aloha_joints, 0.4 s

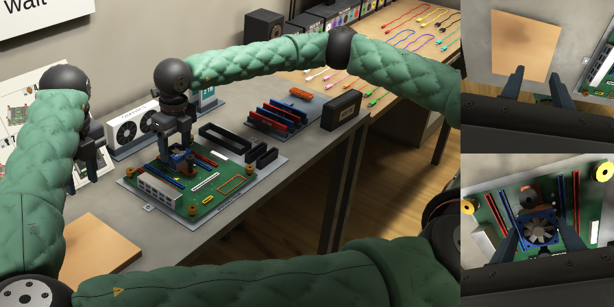R joints 86 25 -86 95 -94 93 74, 791 25 67, 0 0 -100, -6 -100 0, 64. L joints 106 57 -100 105 -81 91 -136, 759 337 173, 0 -1 -100, -6 -100 1, 42. Torso joints 624. Camera 50 830 823, 47 -67 -57, -80 -60 3
[1.842, 1.001, -1.737, 1.840, -1.417, 1.586, -2.375, 0.39, 1.500, 0.430, -1.496, 1.659, -1.637, 1.618, 1.287, 0.58, 0.624]

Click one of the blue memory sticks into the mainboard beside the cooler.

[1.842, 1.001, -1.737, 1.843, -1.417, 1.586, -2.373, 0.39, 1.501, 0.433, -1.494, 1.663, -1.636, 1.618, 1.289, 0.58, 0.624]
